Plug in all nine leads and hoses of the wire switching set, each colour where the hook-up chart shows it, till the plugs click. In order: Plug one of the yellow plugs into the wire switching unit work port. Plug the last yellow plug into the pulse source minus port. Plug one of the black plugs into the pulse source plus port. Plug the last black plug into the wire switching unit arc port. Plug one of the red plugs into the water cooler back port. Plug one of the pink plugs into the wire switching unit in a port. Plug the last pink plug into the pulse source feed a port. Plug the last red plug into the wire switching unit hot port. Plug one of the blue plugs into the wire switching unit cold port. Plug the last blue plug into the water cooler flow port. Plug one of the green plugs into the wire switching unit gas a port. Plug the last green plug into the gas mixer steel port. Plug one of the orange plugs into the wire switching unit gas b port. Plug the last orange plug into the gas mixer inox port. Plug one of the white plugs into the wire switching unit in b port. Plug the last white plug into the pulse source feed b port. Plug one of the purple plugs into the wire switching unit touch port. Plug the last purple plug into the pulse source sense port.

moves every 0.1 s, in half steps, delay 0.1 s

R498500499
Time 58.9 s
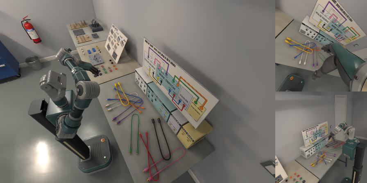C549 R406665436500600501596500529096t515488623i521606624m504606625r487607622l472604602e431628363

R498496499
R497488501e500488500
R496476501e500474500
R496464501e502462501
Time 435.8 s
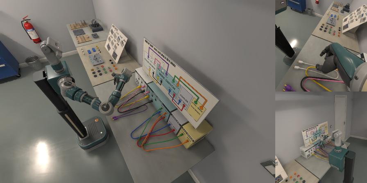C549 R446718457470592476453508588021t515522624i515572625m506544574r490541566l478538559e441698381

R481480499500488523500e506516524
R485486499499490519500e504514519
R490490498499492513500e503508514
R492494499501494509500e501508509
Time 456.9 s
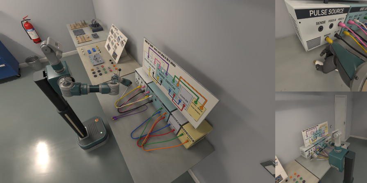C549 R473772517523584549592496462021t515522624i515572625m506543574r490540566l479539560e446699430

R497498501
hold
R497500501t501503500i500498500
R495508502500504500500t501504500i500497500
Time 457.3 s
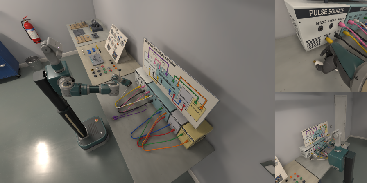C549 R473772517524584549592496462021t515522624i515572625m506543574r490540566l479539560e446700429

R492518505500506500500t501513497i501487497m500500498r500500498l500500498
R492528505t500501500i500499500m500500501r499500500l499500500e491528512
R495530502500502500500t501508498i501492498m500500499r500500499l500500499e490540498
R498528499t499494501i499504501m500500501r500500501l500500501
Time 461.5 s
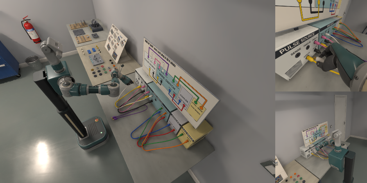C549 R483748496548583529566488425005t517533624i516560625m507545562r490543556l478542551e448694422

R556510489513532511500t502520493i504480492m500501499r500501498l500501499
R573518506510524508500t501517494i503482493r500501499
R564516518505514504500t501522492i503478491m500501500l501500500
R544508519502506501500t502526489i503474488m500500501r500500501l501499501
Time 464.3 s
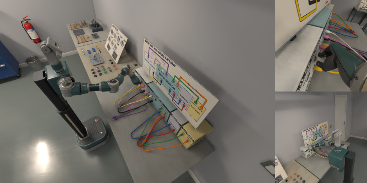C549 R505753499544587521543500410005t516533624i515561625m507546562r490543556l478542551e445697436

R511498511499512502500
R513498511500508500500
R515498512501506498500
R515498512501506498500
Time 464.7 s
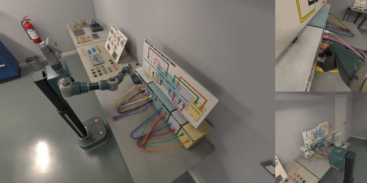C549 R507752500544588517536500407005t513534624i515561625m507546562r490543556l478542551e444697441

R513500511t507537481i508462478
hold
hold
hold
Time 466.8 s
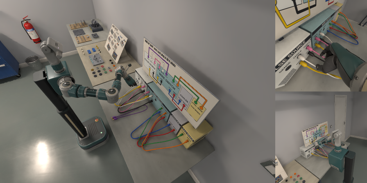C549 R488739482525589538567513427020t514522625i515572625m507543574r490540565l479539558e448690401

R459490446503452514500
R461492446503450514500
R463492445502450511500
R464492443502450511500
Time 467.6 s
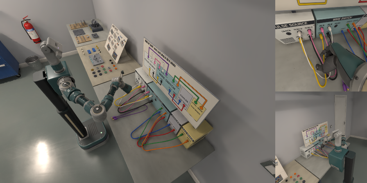C549 R470736458478588542595529489020t515522624i515572625m507543574r490540566l479539559e431686362

R465498446499448504500
R467498447499448502500
R466500449499448502500
R466500449500450500500
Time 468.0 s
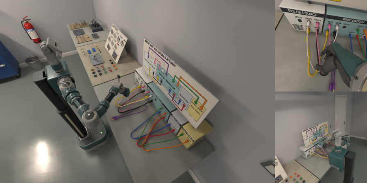C549 R463736446461587530591532524020t515522624i515572625m507543574r490540566l479539559e421685351

R466502449503450499500
R465502450505448498500
R467504451505448498500
R468504454508450497500
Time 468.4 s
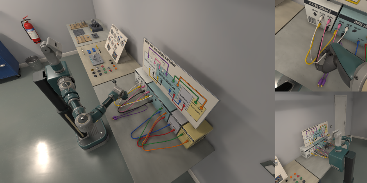C549 R455736435453587515576531557020t515522624i515572625m507543574r490540566l479539559e413685345

R470506454510450497500
R472508457510450497500
R473510460511450498500
R474512462513450501500
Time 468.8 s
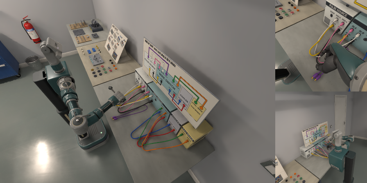C549 R449737424452588503551525582020t515522624i515572625m507543574r490540566l479539559e407684341

R477514465515450501500
R480516469516450504500
R480518473516452504500
R481522476515452506500
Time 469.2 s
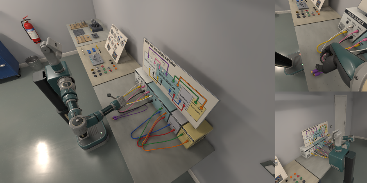C549 R445740416451587495518516597020t515522624i515572625m507543574r490540566l479539559e407684341

R483528478514452508500
R486536482516452508500
R489548485515452510500
R489562489513456511500e550516536
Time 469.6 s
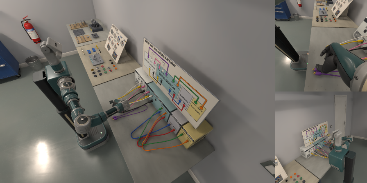C549 R442746411450586488483504598020t515522624i515572625m507543574r490540566l479539559e412686345

R492582493506472507500
R495594496
R493586495500498500500
R496560499
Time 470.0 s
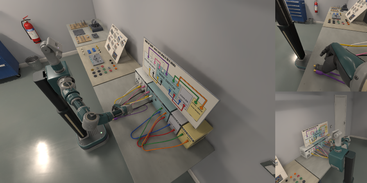C549 R441763409448584482462497593020t515522624i515572625m507543574r490540566l479539559e421690351

R497530501
R497510503
hold
hold
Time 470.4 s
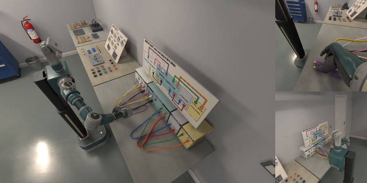C549 R441772409448584482462496593020t515522624i515572625m507543574r490540566l479539559e423693354

hold
R498502499t500504500i500495500
R498506499500504500500t501510498i501490498m500500499r500500499
R497510497500506500500t500502500i500498500m499500500r499500500
R497510497500506500500t500505499i500495499
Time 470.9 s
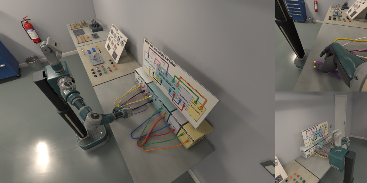C549 R441772409448584483463496593014t515526624i515567625m507543574r490540566l479539559e423693354

R497510497500506500500t501514496i502485496m500500498r500500498l500501498
R498510499t500501500i500498500m500501500r501500500l500501500
R497510501t499494502i499506502l500500501
R496510505m500500502r500500501
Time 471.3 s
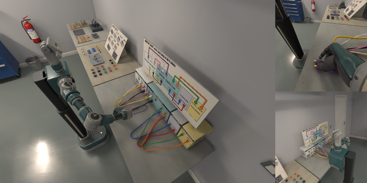C549 R441775408447584485467496594000t516536622i517557623m506543573r490540565l479539558e422694353

R496510505i499505501
R493508506
R495506509t500499500
R494504510
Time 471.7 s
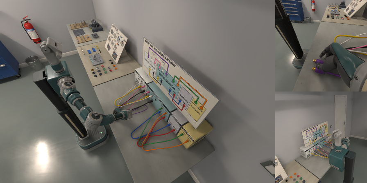C549 R440777409447584485467496594013t515527625i515567626m506543575r490540566l478539560e423695354

R494504510
R493504512
R493504512
R495504509
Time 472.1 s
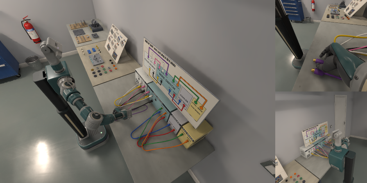C549 R440778411447584485467496594014t515526625i515567626m506543575r490540566l478539560e424695355

R496508505
R497510501
R497510501
hold
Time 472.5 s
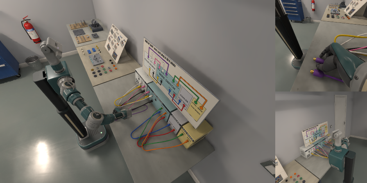C549 R439780412447584485467496594014t516526625i515567626m506543575r490540566l478539560e424696356

hold
R494506498t497500500
R494506498500502500500
Rt496500500
hold
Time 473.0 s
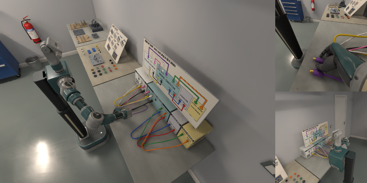C549 R440780412447584485468497595013t517527624i515567626m506543575r490540566l478539560e424696356

R494504500
Rt496502500i500497500
Rt498505500i501494500
Ri500494500
Rt498506500i500494500
Rt498506500i500494500
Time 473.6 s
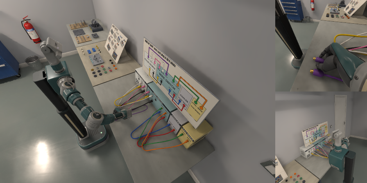C549 R440780412447584485468497595009t517529625i516562626m506543575r490540566l478539560e424696356

Rt499514496i502486495m500500499r500500499l501500499
Rt501529488i506473487m500500497r500500497l501500497
Rt503542478i508462476
Ri508464478m500500497r500500497l501500497
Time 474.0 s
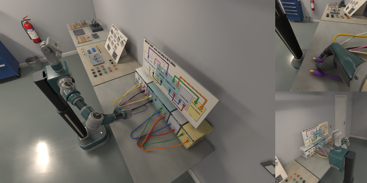C549 R439780412447584485468497595006t518530625i516559625m506543574r490540565l479539558e424696356

R496502500i508462477m500500497r500500497l501500497
Rm500500497
R496498500m500500497r500500497l500500498
R496494500m500500497l500500498
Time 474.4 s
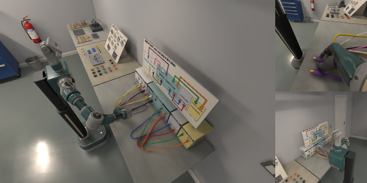C549 R439780412447584485468497595005t518532624i516559625m506544570r490540561l479539555e424696356

Rt502538481i508463479m500500497r500501497
Rt501530487i506469485m500500497r500501497l500501498
Rt499523492i504476490m500500497l500501498
Rt499519493i504480492m500500497r499501498
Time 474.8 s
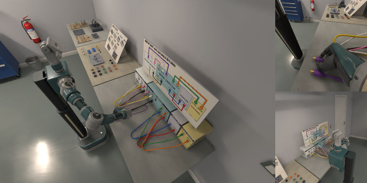C549 R439780412447584485468496595005t517532624i516560626m507544566r491541558l479539553e424696356

Ri503479492l500501499
R497498501t502520493m500501498r499502499
R501480498500502500500
R507454494500506500500
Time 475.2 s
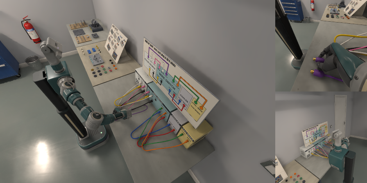C549 R439779412447584485468496595006t515531624i518560626m507544563r490542556l478541551e424696355

R519426490497514503500t504520494l500501500
R531406486495522507500
R544398487496530509500
R553398486496534511500t504524491i502477490
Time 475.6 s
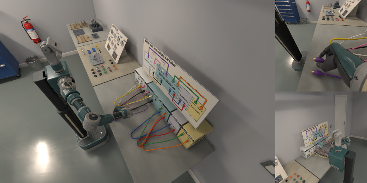C549 R443766410444582489477497597006t516531625i517560626m507545562r490543556l478542551e420692351

R556398489494536515500t505526490i503475489
R557398492494538517500t505523492i500477490
R553398497493540519500t506527489i498472486
R549398500495540519500t505524491i504476490
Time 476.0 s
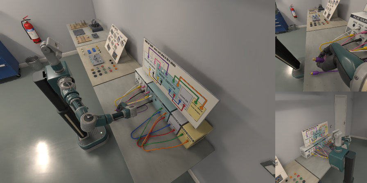C549 R455744408435576502504500600006t516531624i515560626m507545562r490543556l478542551e418688349

R545398505497540520500t503526490i505476489
R544398508496540522500t501520493i501480491
R540398513498540523500t502520493i499479491
R535398514500540522500i503480492
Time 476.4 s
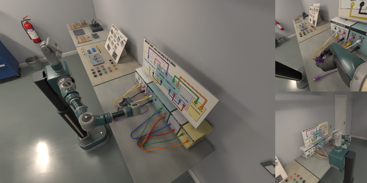C549 R465722409428566521533506594006t518531624i515560626m507545562r490543556l478542551e418686349

R531396514503540520500
R530392516505540519500
R527392519507540520500
R523392519508540518500
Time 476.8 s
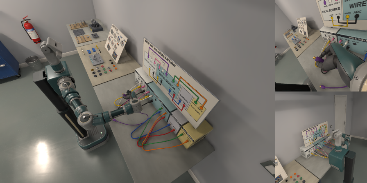C549 R473699413428554543557512581006t519531624i515560626m507545562r490543556l478542551e418684349

R520390521509540516500
R517388522512540513500
R514388520513538511500
R511388521514538509500t501520493i504479492
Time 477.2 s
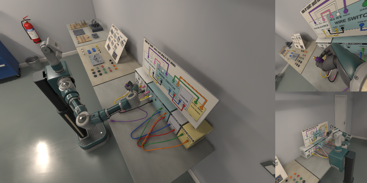C549 R479676418438542566577514562006t519531624i515560626m507545562r490543556l478542551e417682348

R509386523512538507500i504480492
R505386526513538505500t501521493i504479492
R503388527514538503500t500519493
R500388528513536501500t500521493i502478491
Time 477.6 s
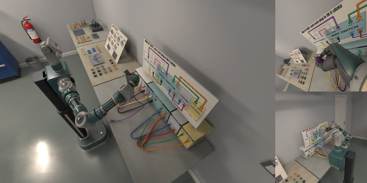C549 R483652423457533584590514540006t519531624i517560626m507545562r490543556l478542551e417679348

R497388531513536499500t501522492i503476490e505468508
R495388535511536498500t501519493i504479492e505458510
R493386536512536496500t502522492i505477490
R489388539512534496500t502526490i505473488
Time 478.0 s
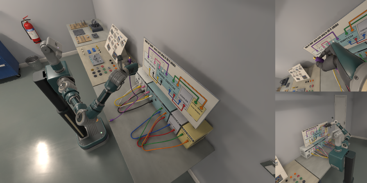C549 R484628429481524595598511516006t518531624i515560626m507545562r490543556l478542551e419673350

R487392544510534495500t502530487i506469485
R483394549508534495500t502534484i507466482
R475398559509532493500t503538482i508463479
R471404566509530493500t504539480i509460476
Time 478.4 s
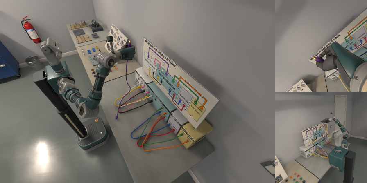C549 R484605438506518598599507492005t518532624i516560626m507545562r490543556l478542551e424663358

R464416576508528495500e510432551
R458430587508524497500t503539480e505430553
R450450597508520497500i509460476e505438555
R448470602505516498500e504446557
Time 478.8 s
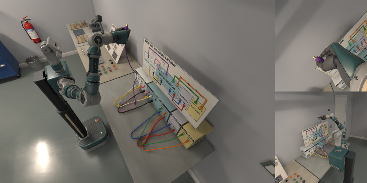C549 R478586454526511596596504473005t518533624i515560626m507545562r490543556l478542551e426648369

R447494604503510499500e505456555
R445514603500506500500e506466552
R449536598497502501500e508478546
R455554594496500500500e510488542
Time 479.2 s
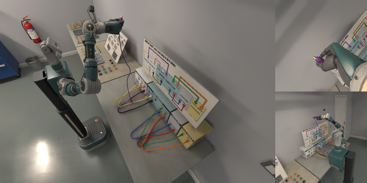C549 R468584475535509593594504465005t518533624i515560626m507545562r490543556l478542551e427637382

R466570583493498502500e513500533
R473584571489496502500e516508525
R482598553487496501500e517518511
R491606535487496501500t503538481e518528498
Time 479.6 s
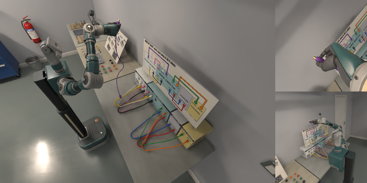C549 R461598493534514593594503465005t518533624i515560626m507545562r490543556l478542551e430636390

R499610513488496504500t501531487i507467483r500501499e519538484
R504612495489498506500t500523491i505474488e517544472
R506610479490500509500t499518494i504479492e512548462
R509606465492500510500t499519493i504478491e508554452
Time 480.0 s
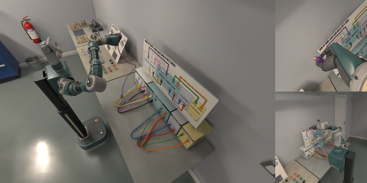C549 R461622497531522592594503467005t518532624i516560626m507545562r490543555l478542551e433643387

R513604456493500512500t500522492i504476490e501554442
R516600448495502513500t501519494i502479492e494556438
R516596442495504513500t502522492i504476490e488558437
R519594439495506513500t502520494i504479492e482558435
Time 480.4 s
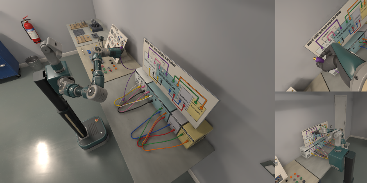C549 R465645488530529591594509466006t516531624i515560626m507545562r490543555l478542551e434654376

R521594440495506513500e477556438
R522592438494506510500t504520493i499479491r500500501e472558438
R524590436492506510500e467554440
R526588437491508512500t505521493e466548449
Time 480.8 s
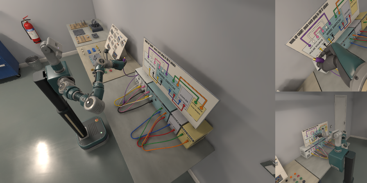C549 R470665474531535589591516462006t515531625i517560626m507545562r490543555l478542551e429666363

R530588439491510512500t504520493i503480492e465542452
R532590439490510509500t503523492i504477491
R535590443488512508500t502521493i504480492
R540590447486514509500t502525490i504475489
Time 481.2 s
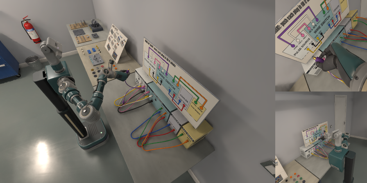C549 R477685460533542584587521455006t518531625i516559626m507545562r490543556l478542551e422675353

R543588450482514508500t503529488i505471486
R546588453480516507500t504533486i504467483
R549588457478518507500t505536483i504464479
R554588461478518507500t506540480i508461477
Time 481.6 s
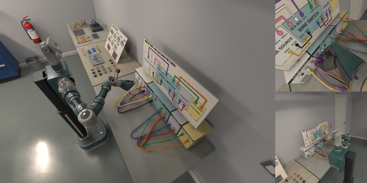C549 R486705449539554575581520444006t517531624i517559626m507545562r490543556l478542551e420680350

R557588464476520508500t505540479e527502525
R558586466474522507500e536498535
R562584472474522507500t503539480e542496546
R566582474473524509500
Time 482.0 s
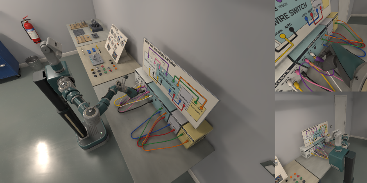C549 R499724440545568558571513431005t520532624i516560626m507545562r490543556l478542551e426680356

R572578478475526510500
R575576484477524510500t500538480i509461476
R580570492481522510500
R585558501486520508500
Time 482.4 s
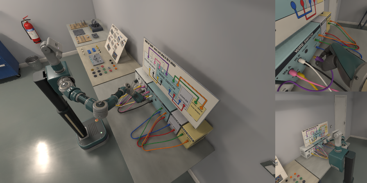C549 R515742434547580537557504418005t521532624i516560626m507545562r490543556l478542551e436682370

R576538510492514503500e539512583
R556518515496508500500
R531504514
R512500509t499538481i509460476
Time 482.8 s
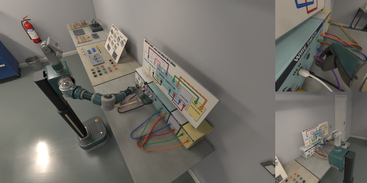C549 R531752435547584526548500412004t521533624i516560626m507545562r490543556l478542551e444684386

Rt498534484i508464479r500500499
Rt496526489i506470485m500501499l500500499
Rt495519494i504478491r500501498
Rt495518494i504479491r500500499
